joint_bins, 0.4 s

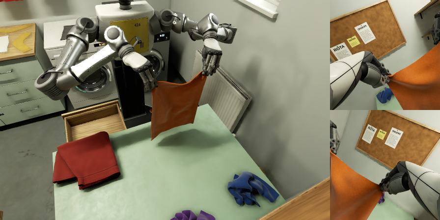R joints 66 46 -44 134 33 -88 75, 609 -48 1264, 40 26 -88, 87 18 46, 0, tips 18 49 134, 26 57 137, 6 53 136, -11 51 132. L joints 50 70 -30 136 46 -67 66, 611 205 1264, 40 -27 -87, -87 18 -46, 0, tips 17 -43 134, 27 -55 136, 7 -53 136, -11 -51 132. Torso joints 780. Base. Camera 1133 -239 1748, -59 29 -75, 39 92 5

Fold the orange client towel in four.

129 128 128 132 128 124 130 1 128 128 128 128 128 128 128 128 128 128 128 128 127 130 130 132 128 127 130 0 128 128 128 128 128 128 128 128 128 128 128 128 128 127 128 128
